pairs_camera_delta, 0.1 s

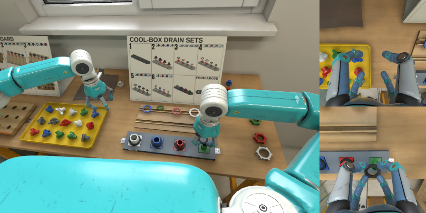R 158 116 605, 8 61 79, 58 61 -53, 32, tips 0 -23 123, 22 0 123, 0 22 123, -23 0 123. L -250 -15 737, 8 63 78, 80 -51 33, 61, tips 0 37 123, 37 0 123, 0 -38 123, -37 0 123. Base. Camera 630, -8 -62 -78

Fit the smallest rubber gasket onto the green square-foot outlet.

R: position x=+8 y=+10 z=-3 rotation rx=+0.2 ry=+0.3 rz=-0.3 grip=-15 thumb thumb_x=+0 thumb_y=+5 thumb_z=-2 index index_x=-8 index_y=+0 index_z=-3 middle middle_x=+0 middle_y=-8 middle_z=-3 ring ring_x=+8 ring_y=+0 ring_z=-3 | L: position x=+0 y=+0 z=+0 grip=+1 thumb thumb_x=+0 thumb_y=+0 thumb_z=+0 index index_x=+0 index_y=+0 index_z=+0 middle middle_x=+0 middle_y=+1 middle_z=+0 ring ring_x=+0 ring_y=+0 ring_z=+0 | base forward=+0 left=+0 turn_left=+0.0
